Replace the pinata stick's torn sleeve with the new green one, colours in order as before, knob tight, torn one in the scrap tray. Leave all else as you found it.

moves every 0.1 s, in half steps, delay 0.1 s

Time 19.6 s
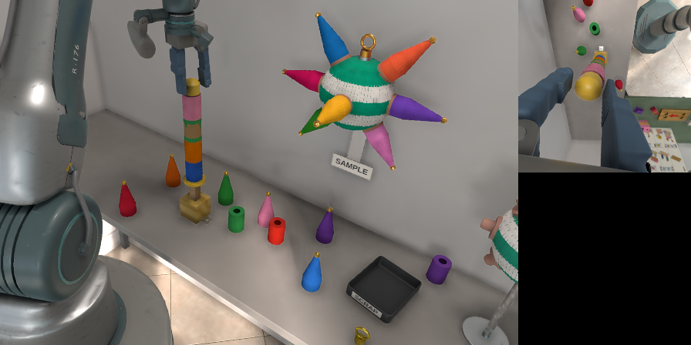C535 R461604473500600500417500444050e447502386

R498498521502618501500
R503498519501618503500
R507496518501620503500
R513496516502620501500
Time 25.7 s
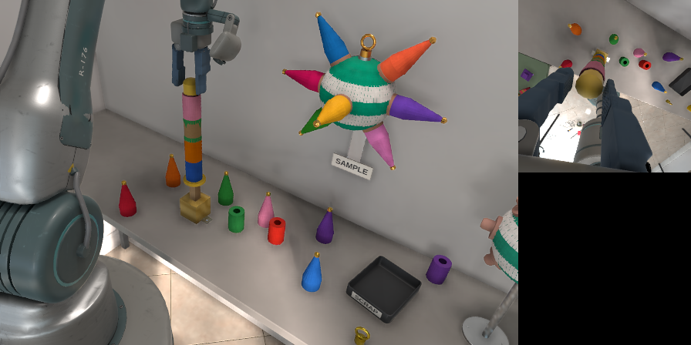C535 R470603474500600500586500449049e451503387

R483498484502608501500
R479496487500616500500
R477496493499618502500
R476498496501618503500
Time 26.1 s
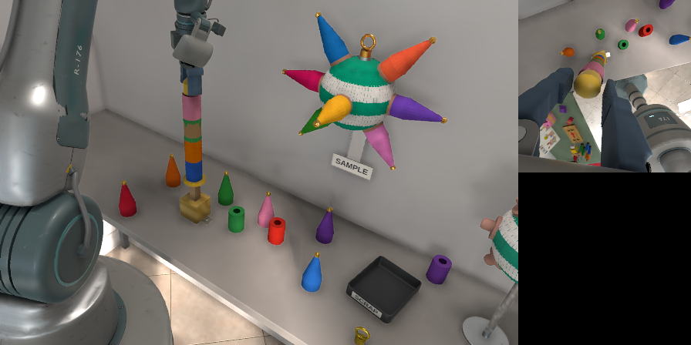C535 R467603471500600500529500404049e449501384

R478498501502618501500
R479498504500620500500
R481498509499620502500
R486498513501618503500
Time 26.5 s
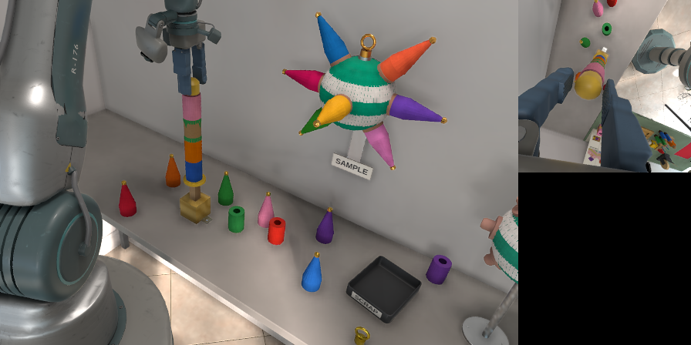C535 R462603472501600500447500415049e448501384

R490496518502618501500
R492496518502618501500
R498498521502618501500
R502498520502620501500
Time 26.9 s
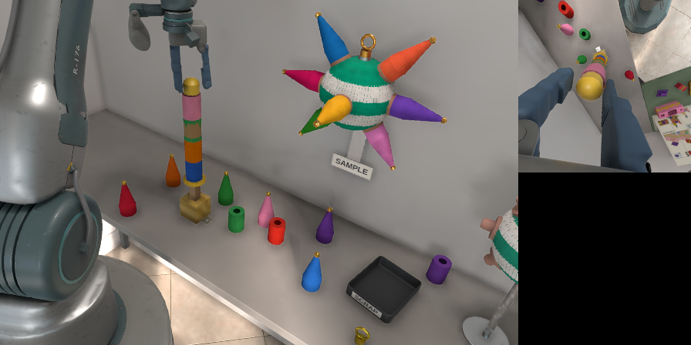C535 R460603476500600500401500484049e447503387

R509496519502620501500
R513496516502618501500
R516498513502618501500
R519498510502618501500
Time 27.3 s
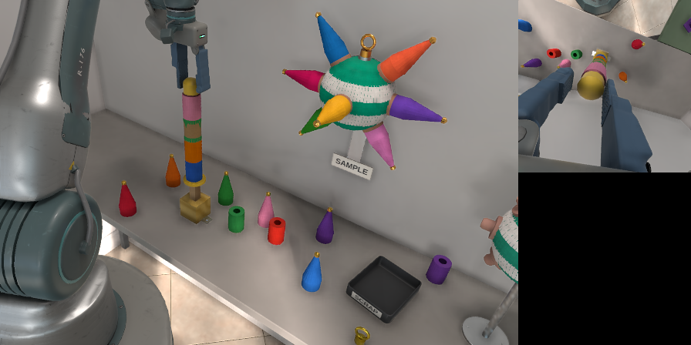C535 R461603480500600499423501564049e448506391

R522498505502618501500
R523496501502618501500
R524496495502620501500
R524496490502620501500
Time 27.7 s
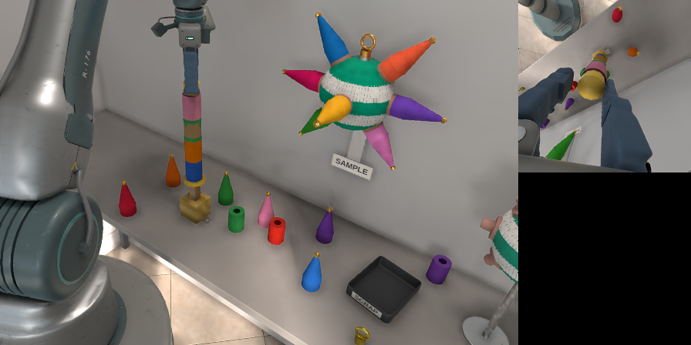C535 R465603482500600500497500600049e450507393

R523496486500618500500
R520496484500616500500
R515498480500614500500
R509498478500606500500
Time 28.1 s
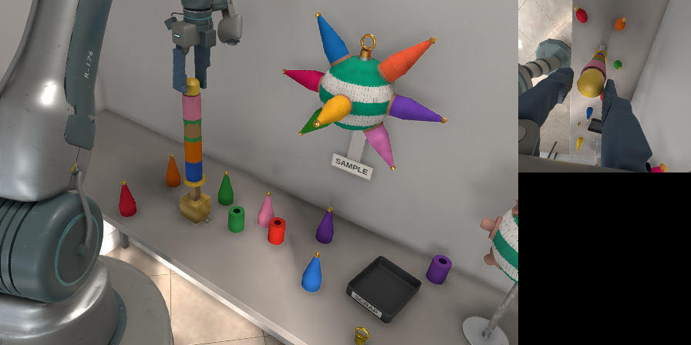C535 R470603480500600500573500568049e451507392

R502498479500584500500
R495496485500558500481
R496496490500530500500
R498498495
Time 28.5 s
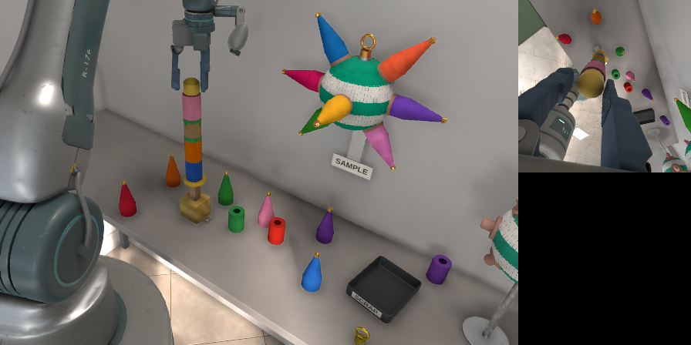C535 R470603477500600500599500513049e451505389

hold
hold
hold
hold
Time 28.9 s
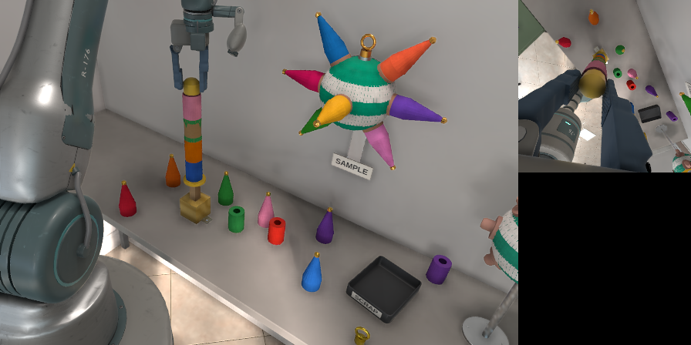C535 R470603477500600500600500508038e451505389

hold
R500498500500482500500
R499498502500458500500
R497498507500430500500
R493498510501408498500
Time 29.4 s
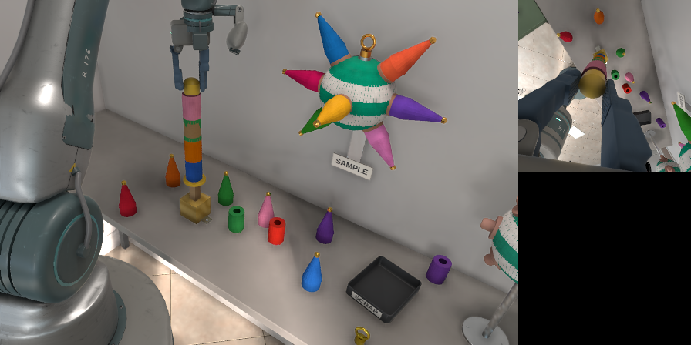C535 R470603478500600500596500528038e451505390

R491498511501392498500
R487498510500384500500
R484498506500382500500
R481498503500382500500
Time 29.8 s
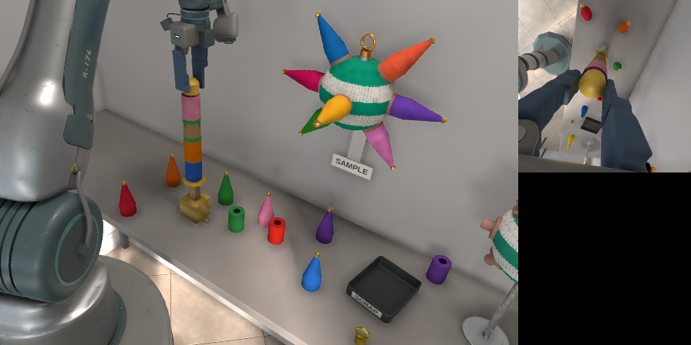C535 R468603481500600500549500587038e451506392

R481498499500380500500
R480498496500380500500
R482498490500382500500
R484498487500382500500
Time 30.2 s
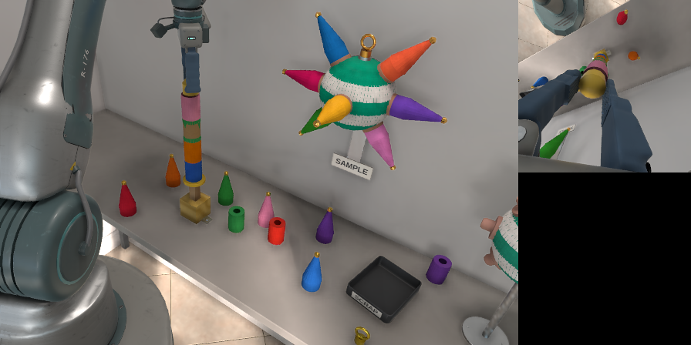C535 R464603481500600500466500594038e449506392

R487498484500382500500
R488498482500382500500
R491498479500382500500
R496498479501380498500
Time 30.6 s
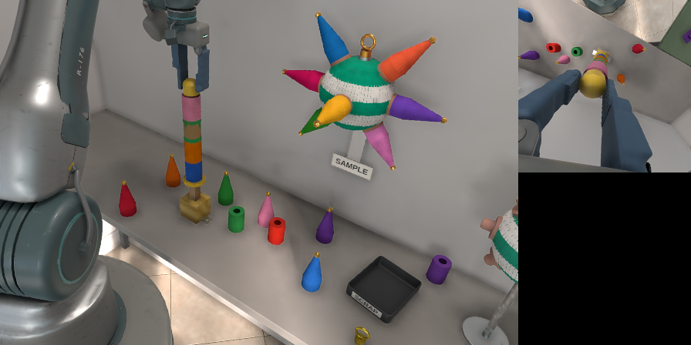C535 R461603478500600500407500536038e448504390

R501498477499380497500
R506498476498382499500
R509498480498382499500
R514496482500382500500
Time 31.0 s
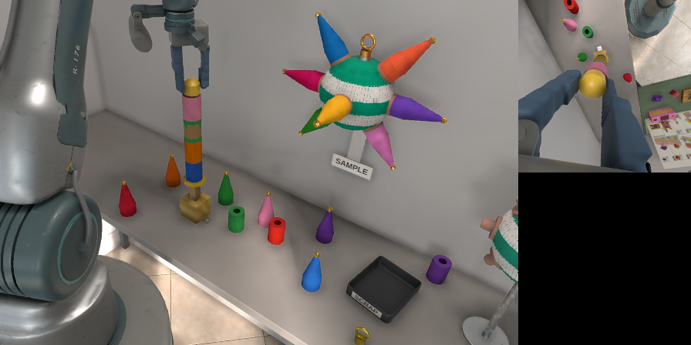C535 R461603474500600500411500454038e447502386

R515496485498382499500
R517496485498382499500
R519498491501380498500
R521496496501380498500
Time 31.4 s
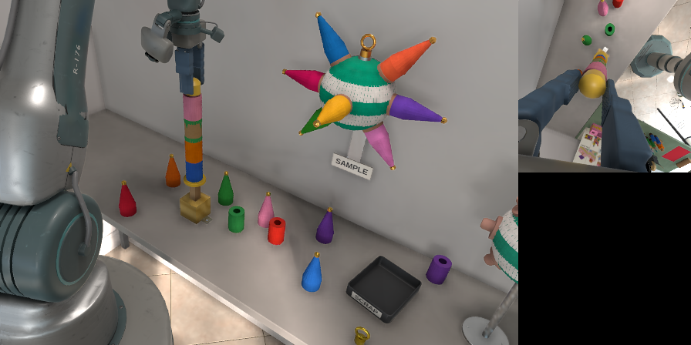C535 R464603472500600500477500403038e448501385

R520496500501382498500
R518498503499382497500
R517498507499386497500
R514496508501394498500
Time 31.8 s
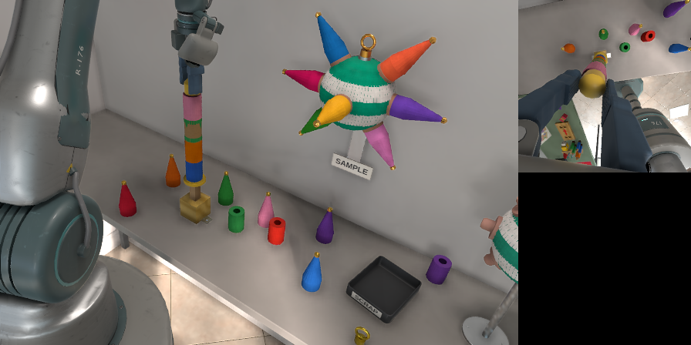C535 R468603473500600500558500419038e450502385

R510496507500416500500
R506496502500442500500
R502490501500470500500
R501482498
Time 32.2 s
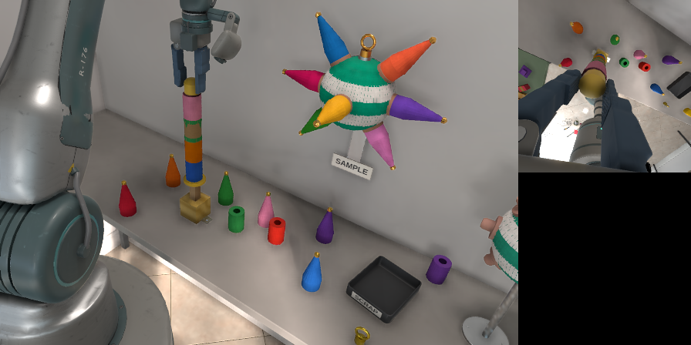C535 R470603474500600500592500460038e451503387

R502478496
R502482496
hold
R499496497
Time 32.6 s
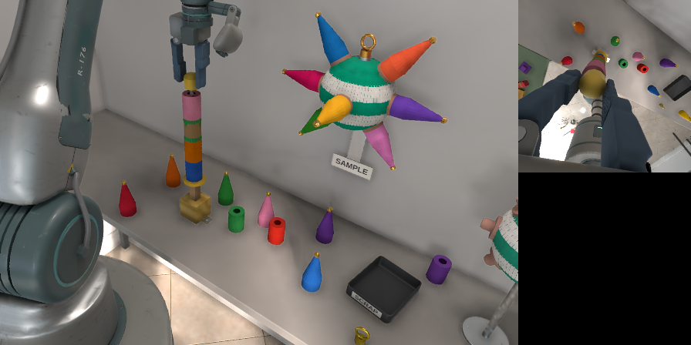C535 R470599475500600500592500461038e451502386

hold
R500496496
hold
hold
R499486497
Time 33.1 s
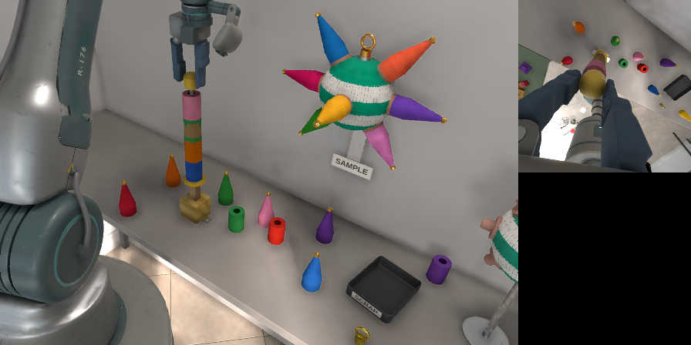C535 R470599475500600500592500461038e451502386

R492476499500502500500
R474480504500510500500
R453494508500516500500
R433516515500524500500
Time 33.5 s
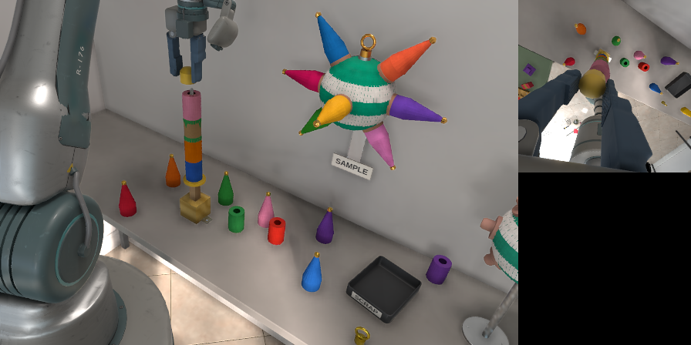C535 R466596476500600500590500457038e450502386

R421538519502532501500
R419562518502536501500
R425576518502536501500
R437588515501538503500
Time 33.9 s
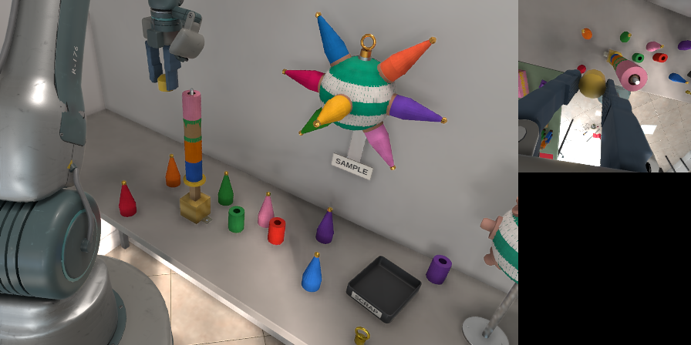C535 R450606480501600500578499438038e444504390

R444596513501538503500
R450598511501538503500
R447598512502538501500
R445596512502538501500
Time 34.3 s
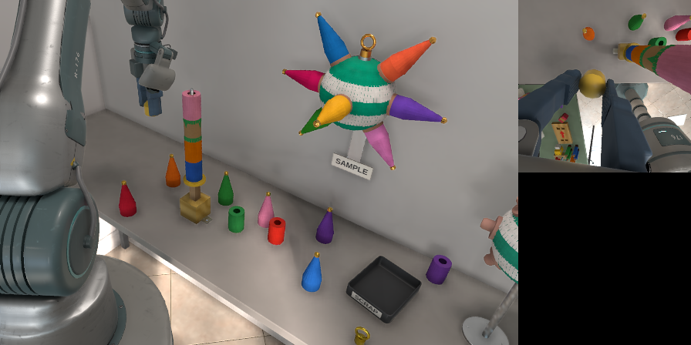C535 R439627483500600499558500419038e439512399

R441594512502538501500
R438590513502538501500
R436590512502538501500
R434588513502538501500
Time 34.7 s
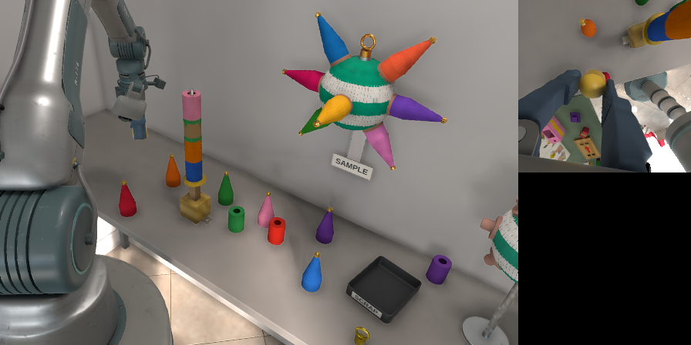C535 R426647486501600500533499406038e433522409

R434588513501538503500
R433586515501538503500
R434588513501538503500
R434590511502536501500
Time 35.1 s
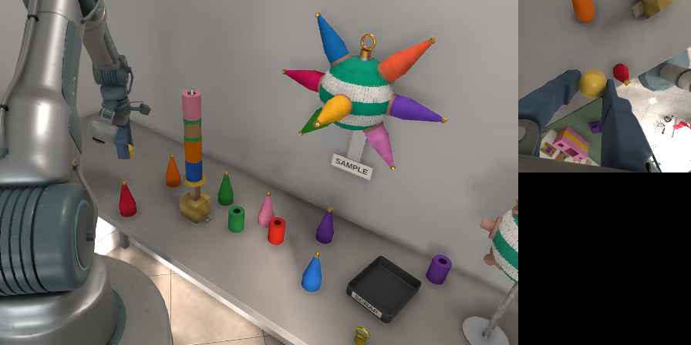C535 R412666489500600499506499400038e425536418

R441592512502532501500
R452594510502522501500
R467594506
R482582501502504501500
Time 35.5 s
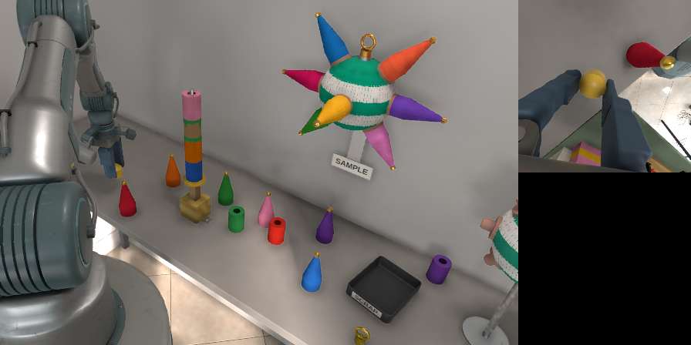C535 R401686492501600499486499401038e417552424

R494566500
R498544499
R501528498
R501518498
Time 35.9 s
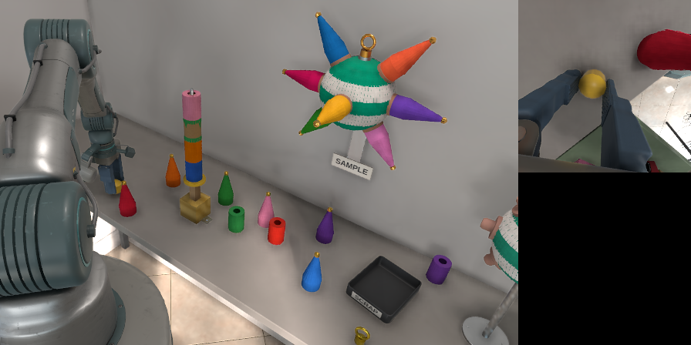C535 R399699492500600500485500401038e415565428

R501514498
hold
hold
R502502496500500500510
hold
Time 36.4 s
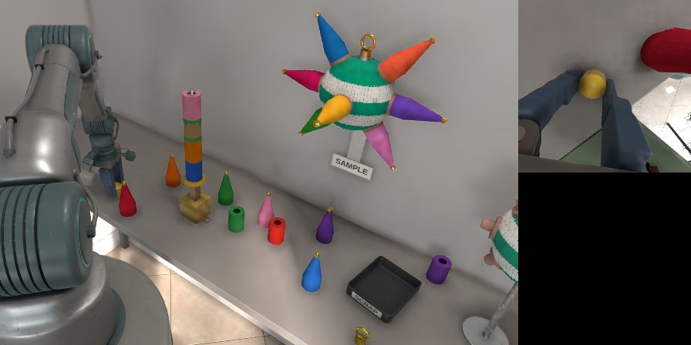C535 R399702493500600500485500401038e415567428

R502502496500500500516
hold
hold
hold
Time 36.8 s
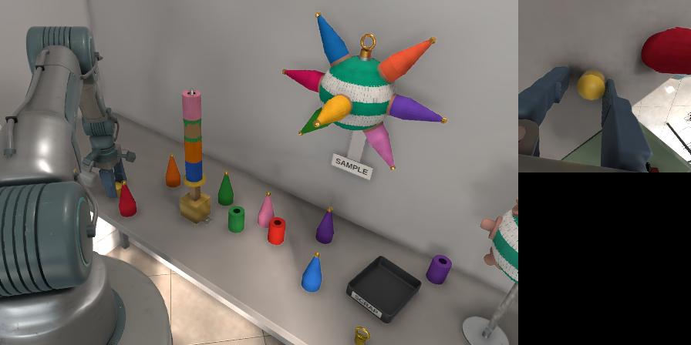C535 R399703492500600500485500401055e415568428

hold
R499482493
R498464488
R498440488
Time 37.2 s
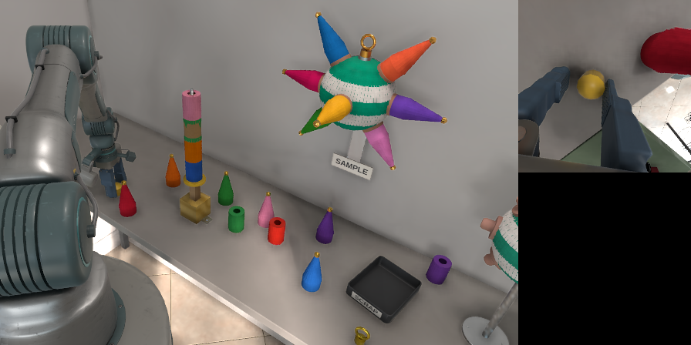C535 R399702492500600500485500401055e415567428

R501422492500504500500
R506406496500516500500
R510396496500528500500
R518392494499534502500
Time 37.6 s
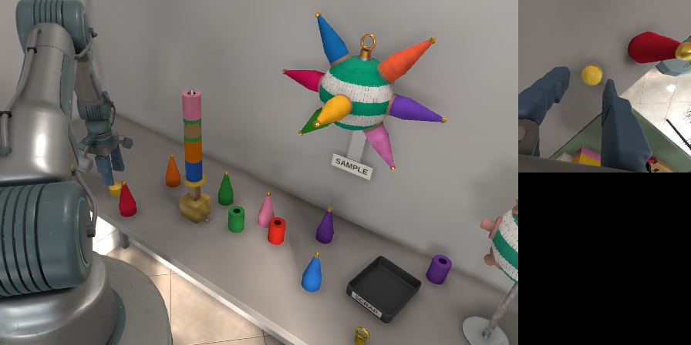C535 R399687491500600500481500402055e416554425

R525390491499536502500
R534392491500538500500
R538394492500538500500
R543396490498536499500
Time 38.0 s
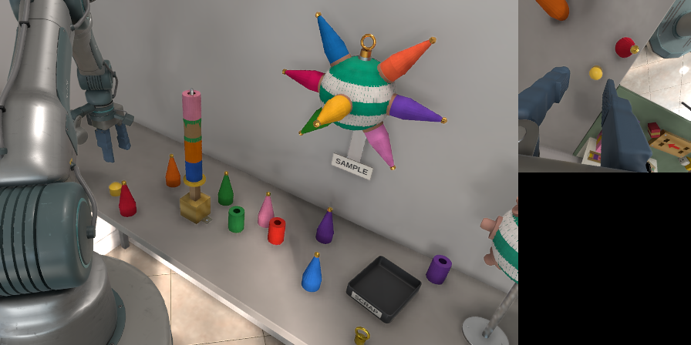C535 R404665490500600501456501410055e420538418

R548398490498536499500
R550398491500536500500
R551400491500536500500
R554400490498536499500
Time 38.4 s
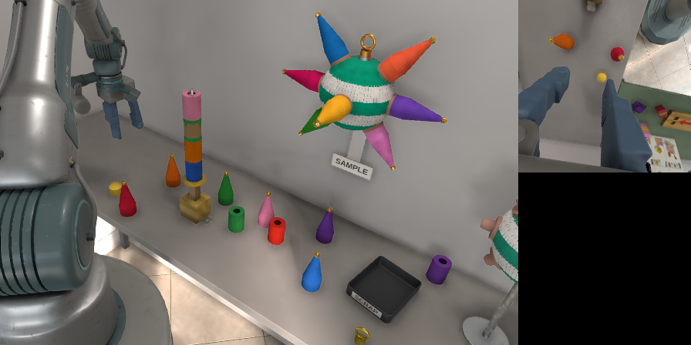C535 R413644489500600501434500425055e426525410

R553402492498536499500
R555402493500538500500
R558402492500538500505
R559404490500536500500
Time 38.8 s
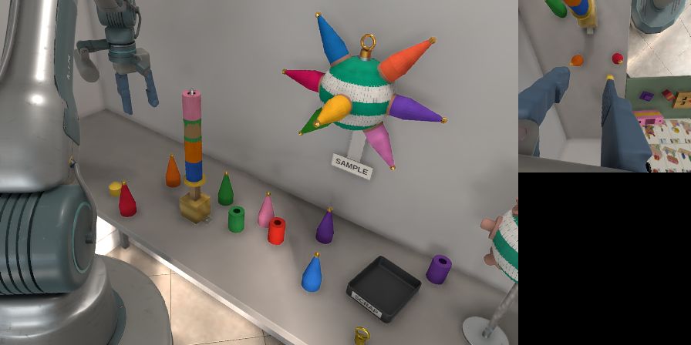C535 R424624488500600500417500445055e432515403

R559406490500536500500
R563410485498536499500
R570418478498536499500
R579440466500534500500
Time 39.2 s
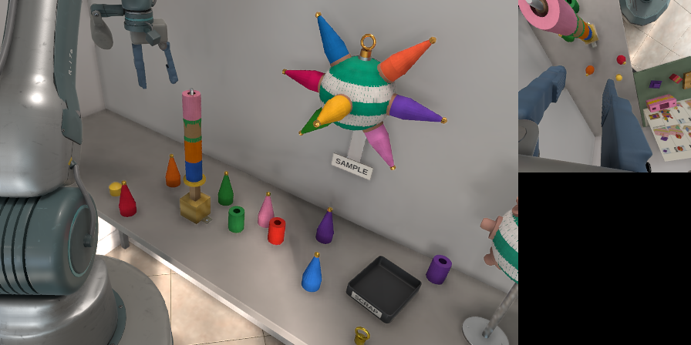C535 R437605486500600500405500469060e438508395

R582462459500534500500
R574486458500528500500
R560506465498522499500
R539524475
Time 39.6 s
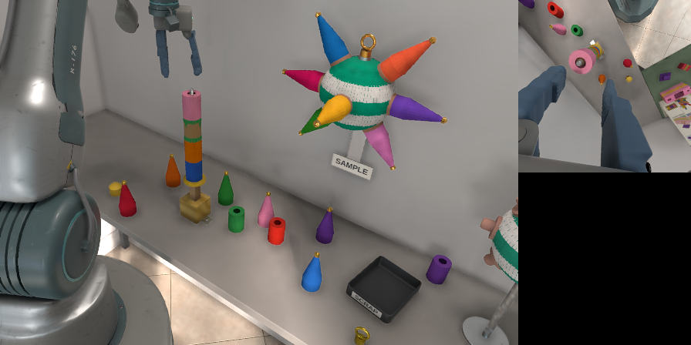C535 R453596479499600500400499492060e444503388

R521536485
R507548494501500498500
R502554496
R502546496
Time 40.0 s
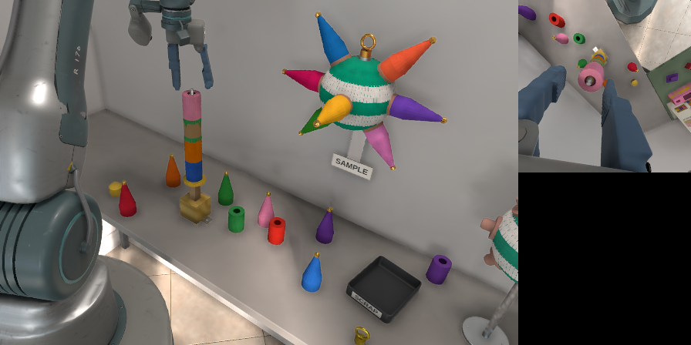C535 R458604476500600500400500497060e447503388

R504534495
R508524497
R506518496
R503508497
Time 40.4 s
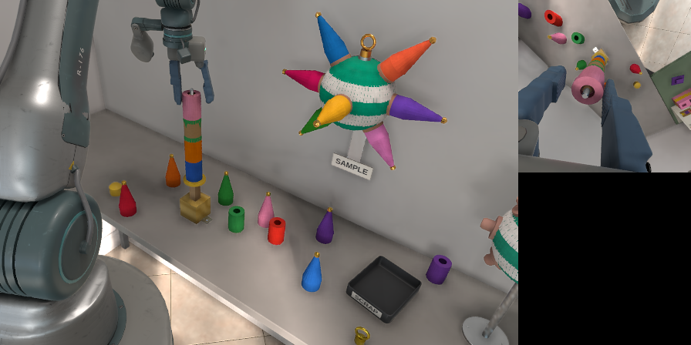C535 R459612476500600500400500497060e447505391

hold
hold
R502496496500500500482
hold
R501498498
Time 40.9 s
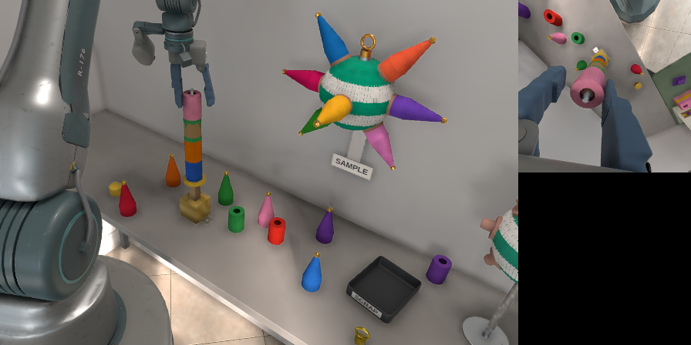C535 R459614476500600500400500497060e447506391

hold
R501498498500500500496
R502498496
hold
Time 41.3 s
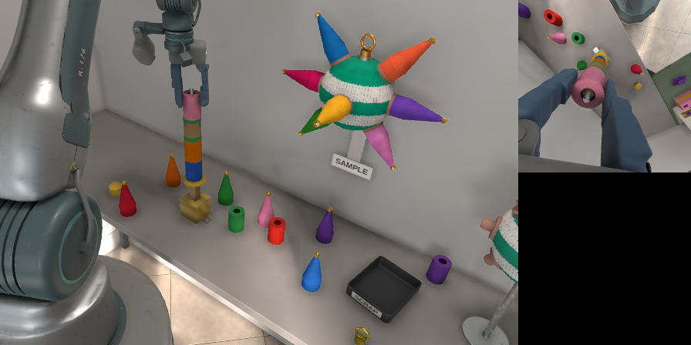C535 R460614476500600500400500497044e447506392

hold
hold
R500484496
R502466496
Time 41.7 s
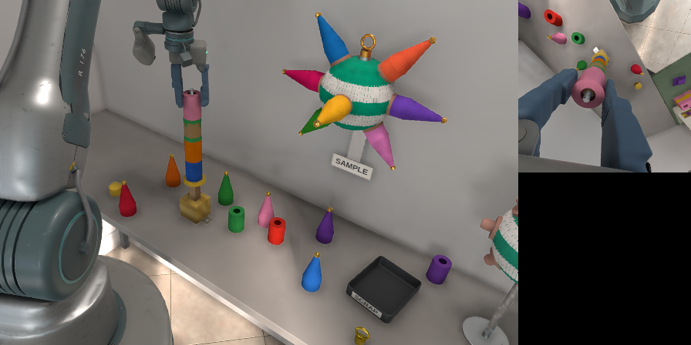C535 R460614476500600500400500497044e447506392

R502444496
R502432496
R500424496
R500426496
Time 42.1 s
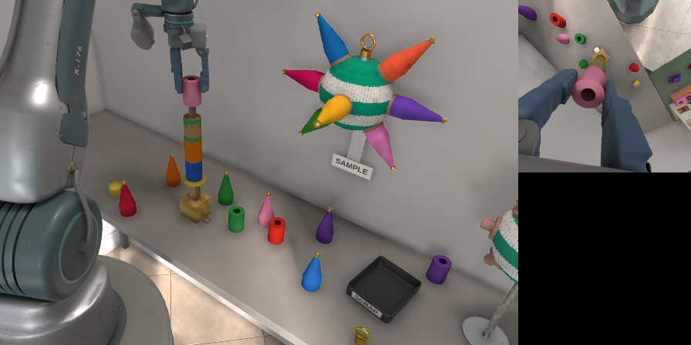C535 R460602476500600500400500497044e447503388

R501440498
R501458498
R502478496
hold
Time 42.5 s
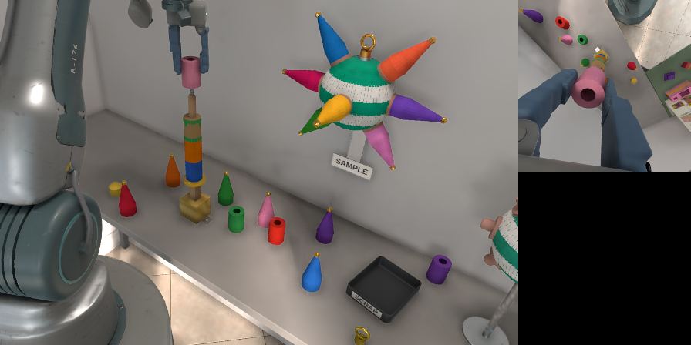C535 R460592476500600500400500497044e447501385

hold
hold
R491490501
R480488507502500501500
R460496513
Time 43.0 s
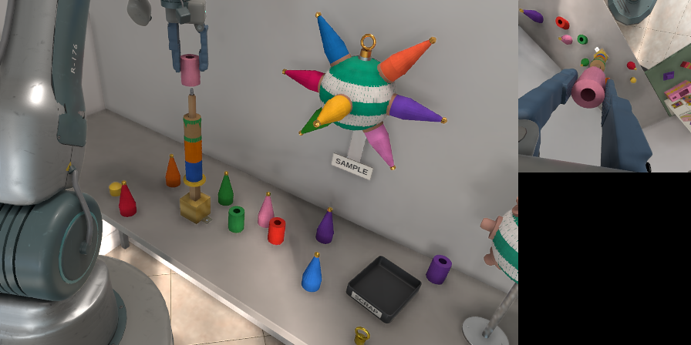C535 R459591477500600500400500497044e446501385

R445512522
R433536530
R431558534
R440576529
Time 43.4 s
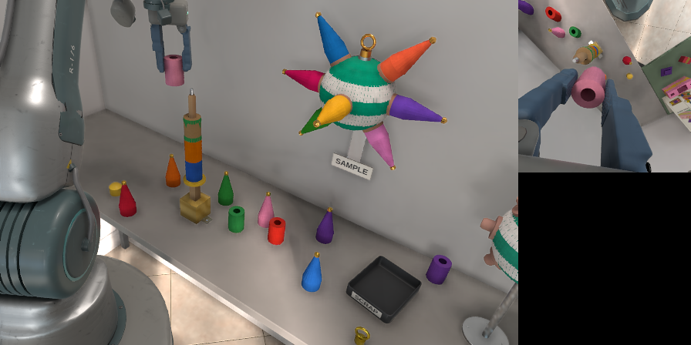C535 R447596482500600500400500497044e443504389

R452586526
R465594520
R474600515
R480602511
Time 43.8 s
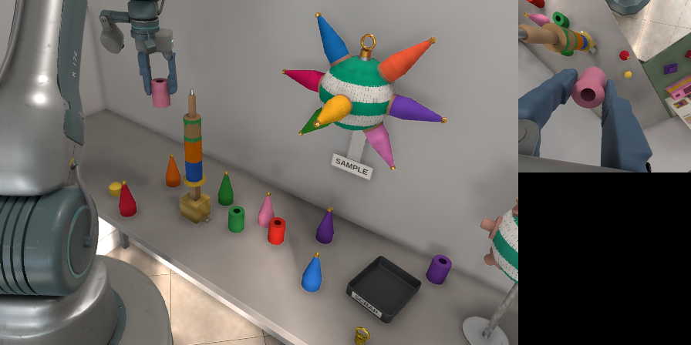C535 R437615488500600500400500497044e439511399

R484604506
R487604505
R487604505
R488604503
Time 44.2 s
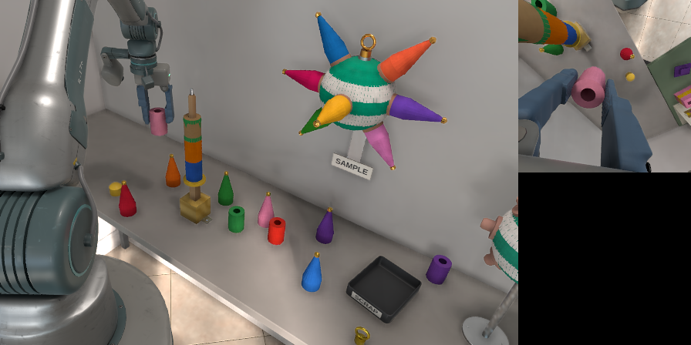C535 R434637490500600500400500497044e437520408

R486604503
R485604500
R484604502
R486604503
